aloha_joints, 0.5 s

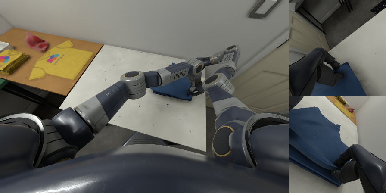R joints 26 66 30 19 16 -99 -109, 589 -357 857, 4 15 -99, 26 95 15, 3, tips 16 32 125, 21 51 126, 5 51 126, -13 48 122, -28 49 110. L joints -40 72 -66 25 83 -63 -49, 399 -306 856, 4 14 -99, 26 95 15, 2, tips 16 -33 125, 21 -51 126, 8 -49 127, -13 -48 122, -28 -49 109. Torso joints 583. Base. Head 0 63. Camera 97 0 1424, 45 0 -89, 0 -100 0
[-0.696, 1.262, -1.159, 0.430, 1.440, -1.102, -0.855, 0.02, 0.016, -0.033, 0.125, 0.021, -0.051, 0.126, 0.008, -0.049, 0.127, -0.013, -0.048, 0.122, -0.028, -0.049, 0.109, 0.455, 1.154, 0.519, 0.330, 0.276, -1.728, -1.909, 0.03, 0.016, 0.032, 0.125, 0.021, 0.051, 0.126, 0.005, 0.051, 0.126, -0.013, 0.048, 0.122, -0.028, 0.049, 0.110, 0.583, 0.000, 0.000, 0.000, 0.000, 1.099]

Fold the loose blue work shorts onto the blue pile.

[-0.720, 1.269, -1.153, 0.392, 1.445, -1.100, -0.868, 0.00, 0.019, -0.068, 0.109, 0.019, -0.031, 0.116, 0.005, -0.038, 0.121, -0.013, -0.047, 0.121, -0.028, -0.050, 0.109, 0.470, 1.165, 0.516, 0.296, 0.272, -1.714, -1.920, 0.00, 0.019, 0.067, 0.109, 0.019, 0.030, 0.116, 0.005, 0.039, 0.120, -0.013, 0.048, 0.122, -0.028, 0.049, 0.109, 0.582, 0.000, 0.000, 0.000, 0.000, 1.099]
